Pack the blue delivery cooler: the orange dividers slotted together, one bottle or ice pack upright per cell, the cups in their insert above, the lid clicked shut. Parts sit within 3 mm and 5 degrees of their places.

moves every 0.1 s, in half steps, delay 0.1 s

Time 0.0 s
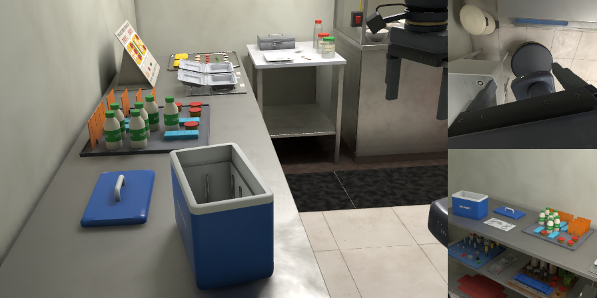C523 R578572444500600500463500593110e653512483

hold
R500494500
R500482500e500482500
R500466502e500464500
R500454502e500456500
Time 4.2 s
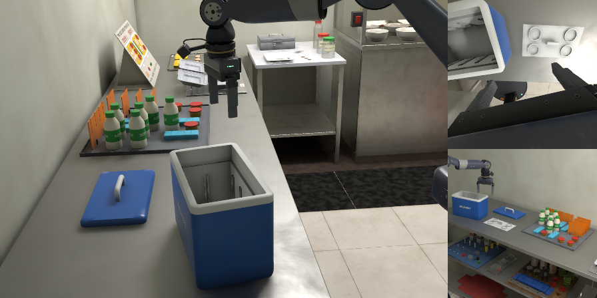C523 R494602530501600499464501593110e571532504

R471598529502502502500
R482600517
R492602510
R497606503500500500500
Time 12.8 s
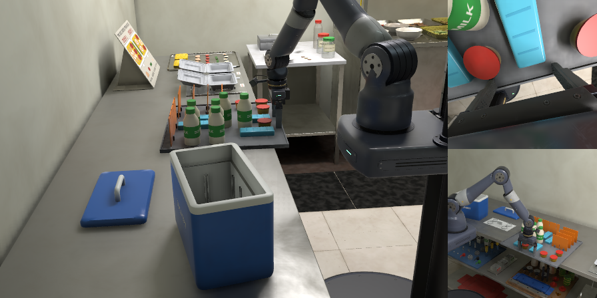C523 R545658667500600500500500600110e568529627

R500500498
hold
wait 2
R498470500500498500500
R497438497500494500500
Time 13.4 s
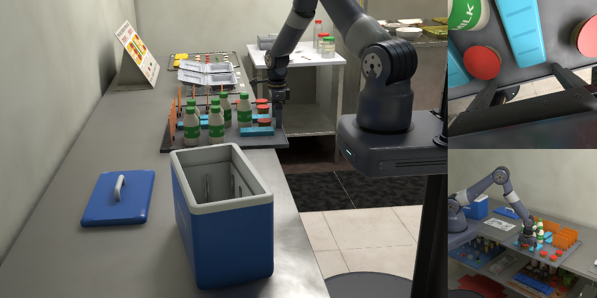C523 R545656667500600500500500600110e569527626

R489412494500488500500
R478400489500482500500
R461400481500474500500
R448412475500470500500
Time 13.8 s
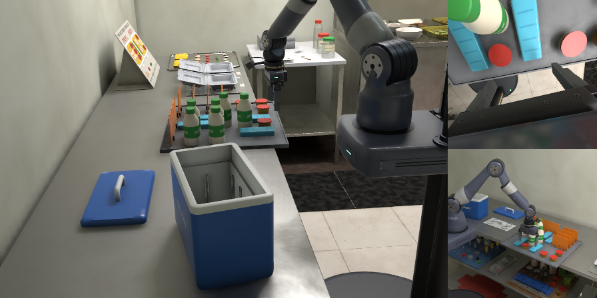C523 R540636665500600500486500599110e571516616

R433426467500466500500
R426442464500464500500
R420456462500462500500
R418466462500462500500
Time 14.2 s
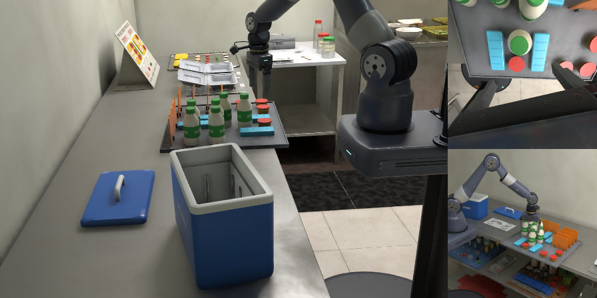C523 R524623657500600500460500592110e567512607

R416476462500462500500
R415482459500462500500
R413488459500462500500
R413490459500464502500
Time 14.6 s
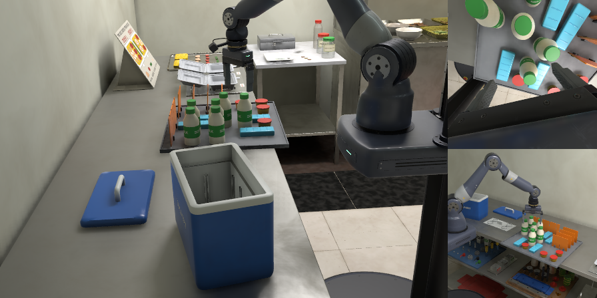C523 R506619649501600500436500577110e559514603

R411494458500464502500
R413498459500462500500
R415498459500462500500
R417498460500464502500
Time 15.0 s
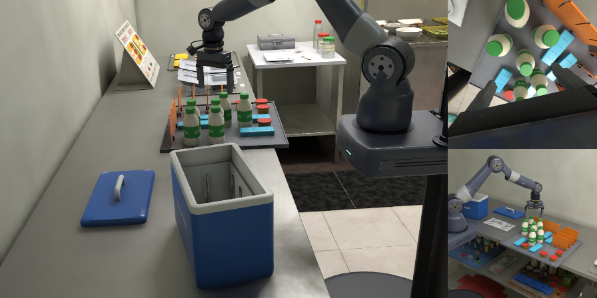C523 R487618641501600500417500556110e549520599

R416498462500464502500
R418500462500462500500
R422500463500462500500
R426502464500464502500
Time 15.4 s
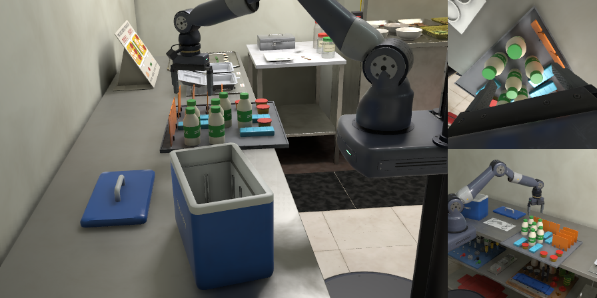C523 R468619632501600500405501531110e539529596

R431504467500464502500
R439506471500464502500
R457506481500470500500
R478506489500480500500
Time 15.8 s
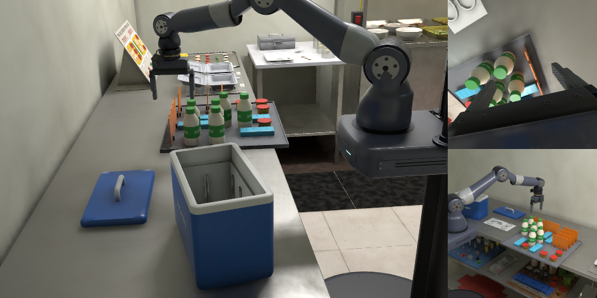C523 R455620626501600500400501506110e531540594

R493504494500488502500
R500500498500496502500
R502498500
hold
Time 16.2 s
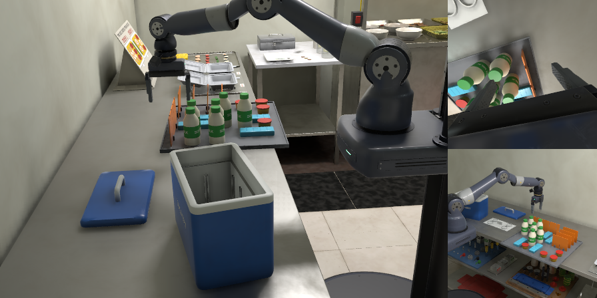C523 R454621626500600500400500501110e530541594

R502500500 B500499500
B500490500
B500475501
B500460502
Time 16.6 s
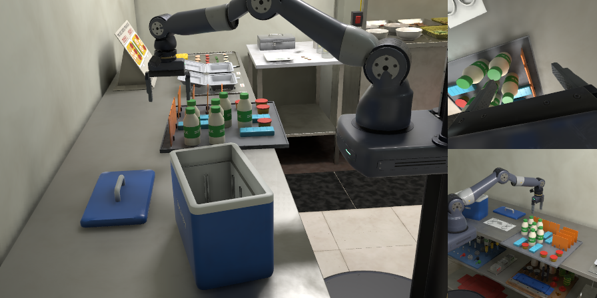C523 R454621630500600500400500501110e530541599

B500453502
B501454502
B501464501
B500481501
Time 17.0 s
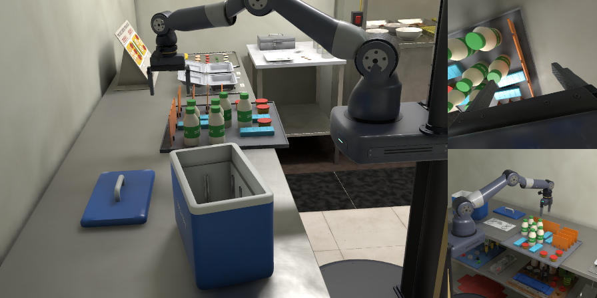C523 R452621649500600500400500500110e529542617

hold
hold
hold
hold
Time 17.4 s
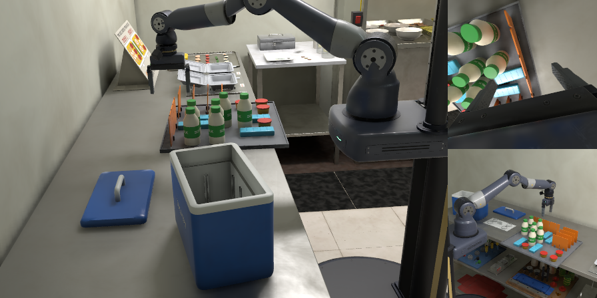C523 R453621649500600500400500500110e529541618

hold
hold
hold
R502520500500500500460
R502542502500500500460
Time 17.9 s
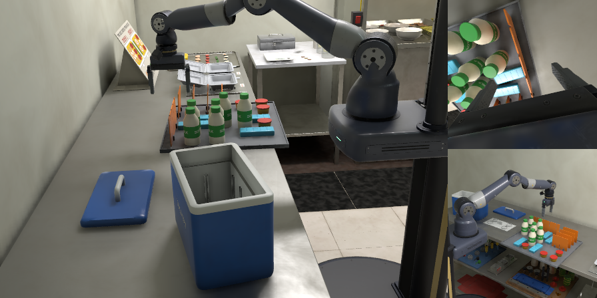C523 R453621649500600500400500500110e528542618

R503556503500500500460
R502554502500500500460
R502546500500500500460
R502534500500500500460
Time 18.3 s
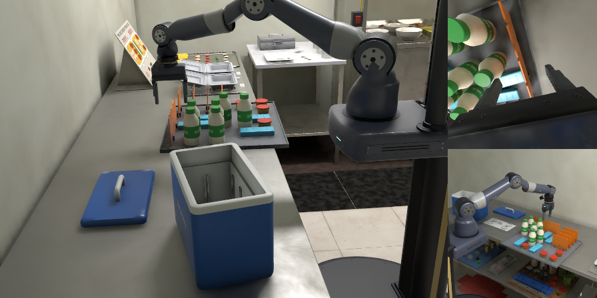C523 R453633650501600500400501500078e526547619

R502518500502500500460
R502504500502500500460
R502498498500500500467
hold
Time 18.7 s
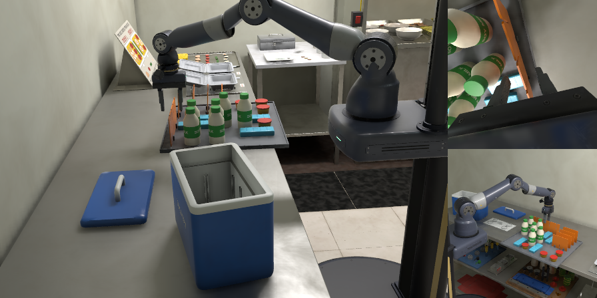C523 R453637650500600500400500500042e526549619

hold
hold
R502498500500500502478
hold
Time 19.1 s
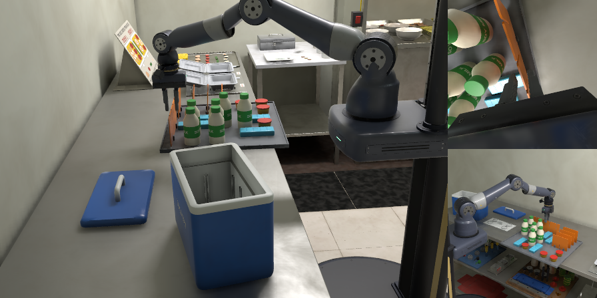C523 R453637650500600500400500500018e526548619

R502496498500500500500
R500498498
hold
R502482500
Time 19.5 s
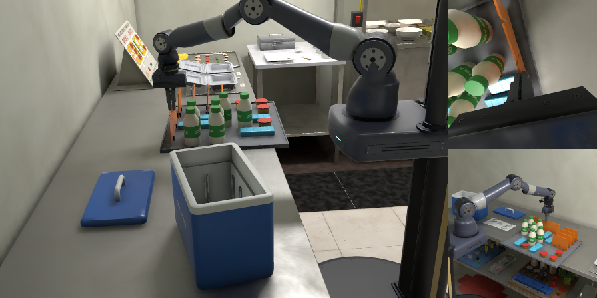C523 R453637650500600500400500500002e526549619

R502456498
R505434485
R510424461500498500500
R518424436500496500500
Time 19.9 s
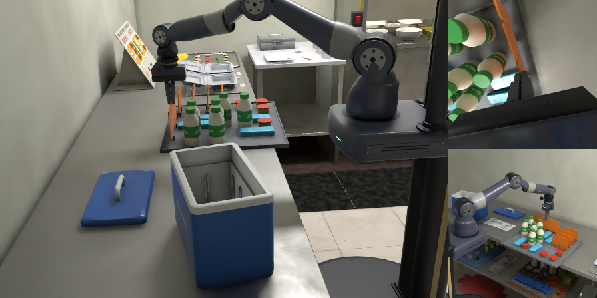C523 R453627648500600500400500500002e529540617

R522434419500494500500
R522444409
R522454405500496500500
R523458403500496500500
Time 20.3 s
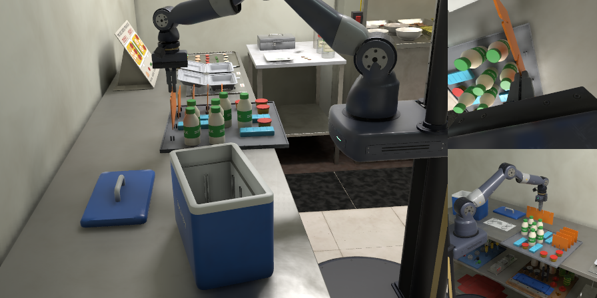C523 R457614630500600500400500497002e535525606

R525460401498496500500
R525462401498496500500
R523464401
R524466399500496500500
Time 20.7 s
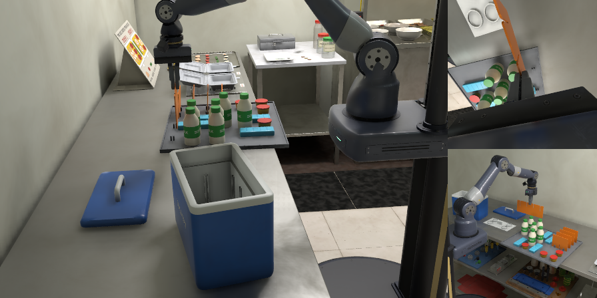C523 R462605609500600500400500494002e541516595

R525468401
R525468401498496500500
R525470401
R525472401500496500500
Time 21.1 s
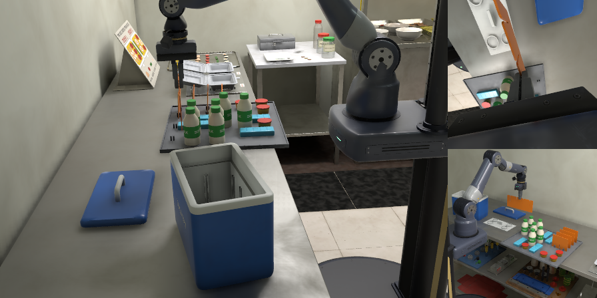C523 R467599587500600500400500491002e547510586

R526472399500496500500
R526472399
R525474401498496500500
R524474399
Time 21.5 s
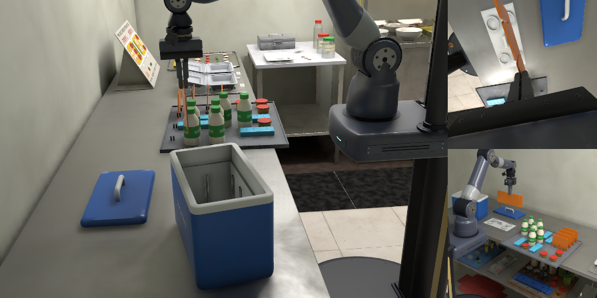C523 R472593565500600500401500489002e552507577

R526474399500496500500
R526474399
R526474399498496500500
R526478399498496500500
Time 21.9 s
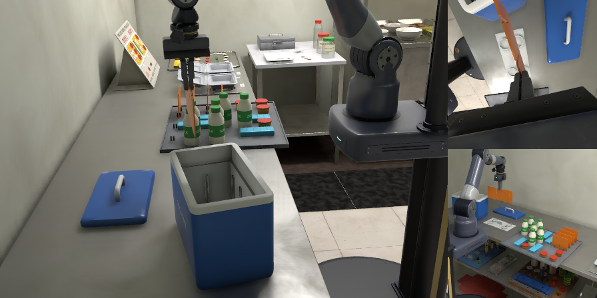C523 R477588543500600501401500486002e554507568

R526478399
R526480397500496500500
R526480397
R524484399498496500500
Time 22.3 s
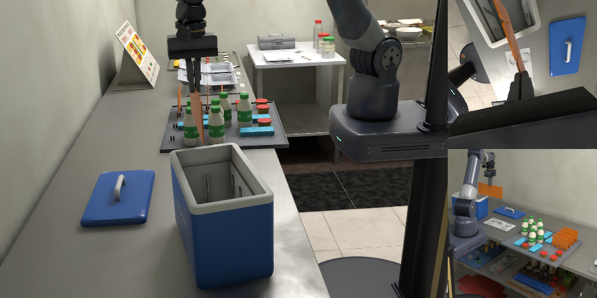C523 R482584520500600501401500484002e555510558

R524484399498496500500
R526488399500496500500
R526492397500496500500
R526502399498496500500
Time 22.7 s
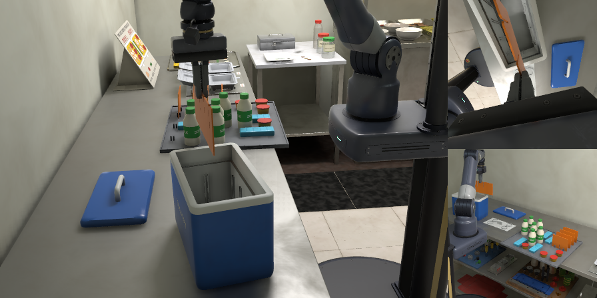C523 R487581498500600501402500481002e554516547

R525512401498496500500
R521524423498496502500
R514534452500496502500
R507528479
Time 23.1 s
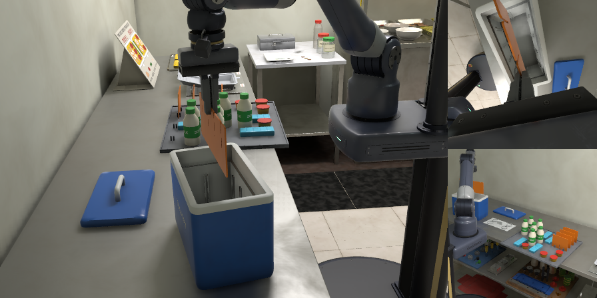C523 R491585479500600500402500478002e553525537

R503512495
R502500502
hold
hold
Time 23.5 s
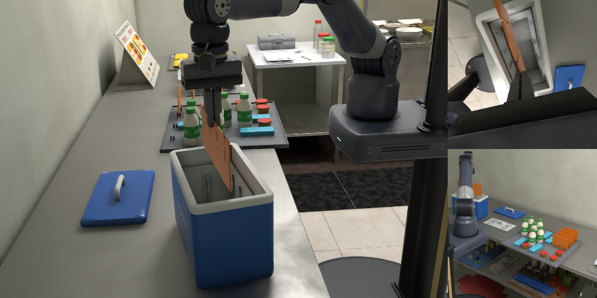C523 R492588477500600500403500477002e553526536

hold
hold
R503496507
hold
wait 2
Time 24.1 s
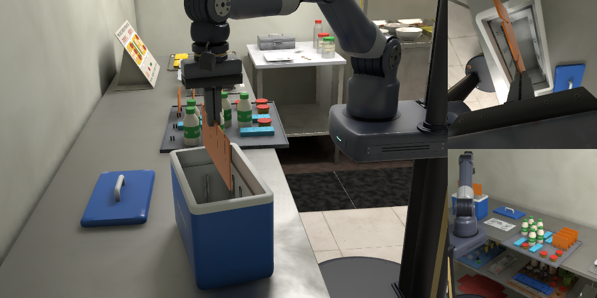C523 R492588478500600500403500477002e553525536

R502504500506500501500
R504512501510500502500
R503526503508500502500
R501534504
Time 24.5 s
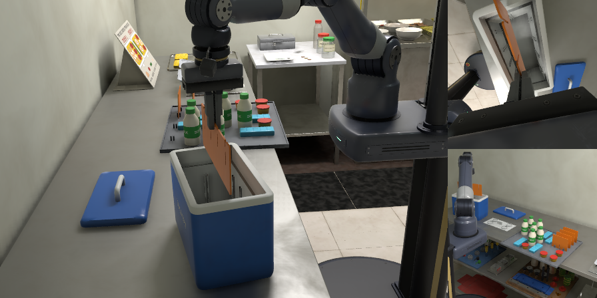C523 R492591477499600505403500477002e552527534

R501536504
R501532504
R501528504
R502522502
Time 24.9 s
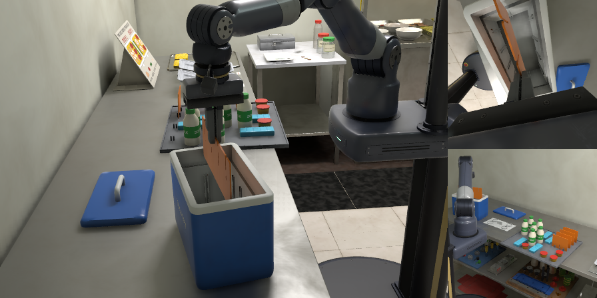C523 R492599478499600506403500477002e552528534

R505512497
R506506491
R503504495498500500500
R502506502494500499500
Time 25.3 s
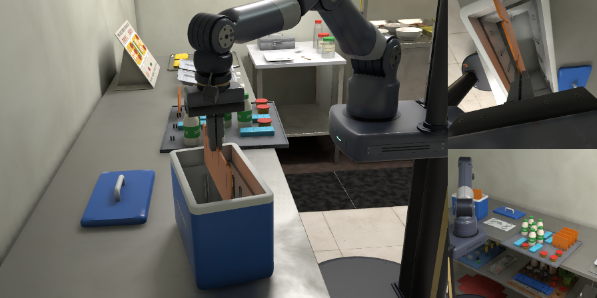C523 R492601477499600506403500477002e552529533

R501510504490500498500
R501514506490500498500
R501518506
R501520506
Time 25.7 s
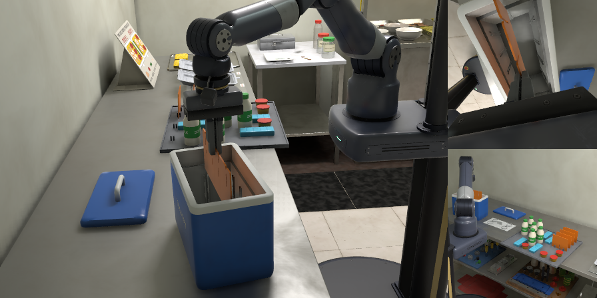C523 R492605478500600501403500477002e551528535

R501524504
R501528504
R502534502
R502540502
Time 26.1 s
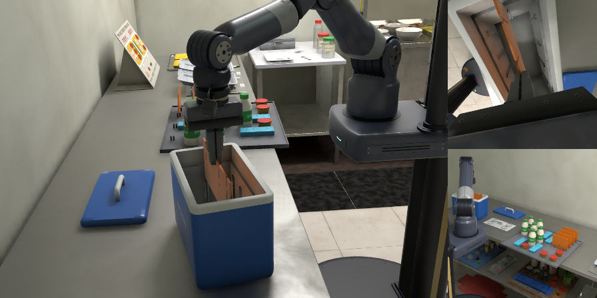C523 R492611478500600500403500477002e550529535

R502552502
R502558502
R502562502
R502562502
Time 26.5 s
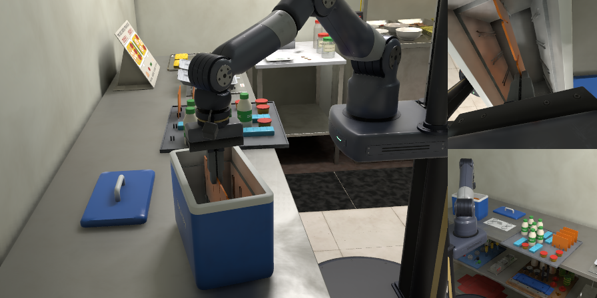C523 R492624478500600500403500477002e548534533

R502556502
R502546502
R502526502
hold
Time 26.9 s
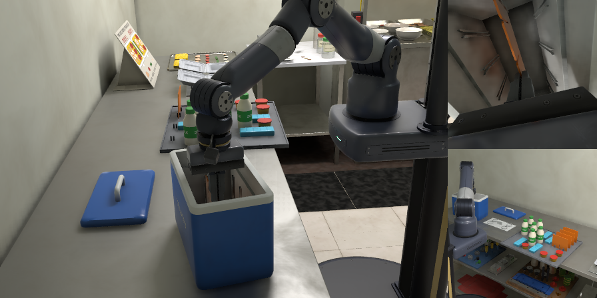C523 R492634478500600500403500477002e547538531

R502498500
hold
R502498500500500500520
hold
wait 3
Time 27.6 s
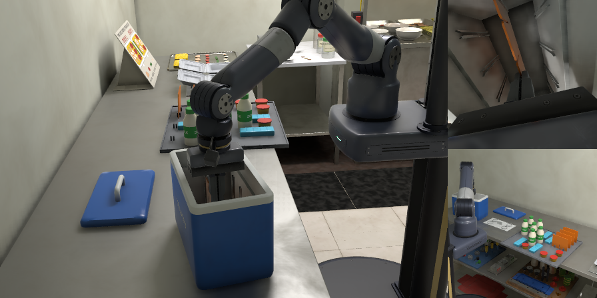C523 R492634478500600500403500477003e547538531

hold
hold
hold
R502494502
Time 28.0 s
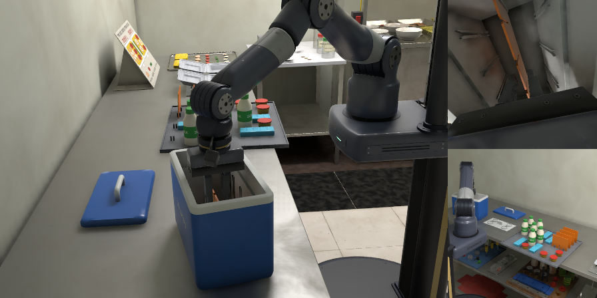C523 R492634478500600500403500477022e547538531

R502472502
R502446502
R502430502
R502426502
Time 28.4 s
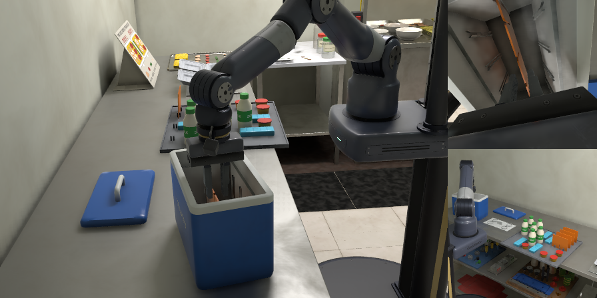C523 R492625478500600500403500477022e548534532

R502424502500502500500
R502428509500508500500
R501448535500526500500
R498466565498546500500
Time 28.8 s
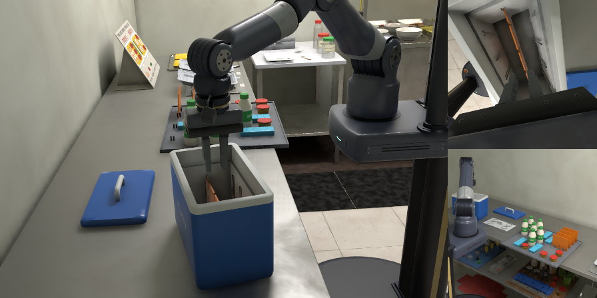C523 R492611481500600500401500486022e551527536

R497482591498554500500
R496488605500554500500
R495494609502552500500
R495498609500550500500
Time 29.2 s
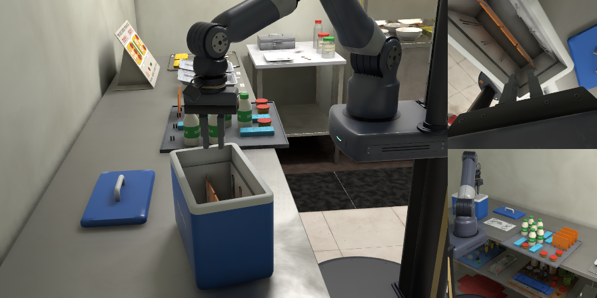C523 R491608502500600500404500526022e553516548

R497502610500546500500
R497502610500544500500
R495502609500544500500
R495502609500544500500
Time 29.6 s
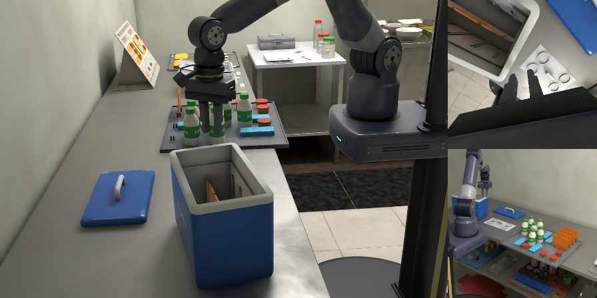C523 R489609525500600499418500558022e555509560

R497504610502544500500
R497506610502542500500
R497506612500542500500
R495506611500542500500
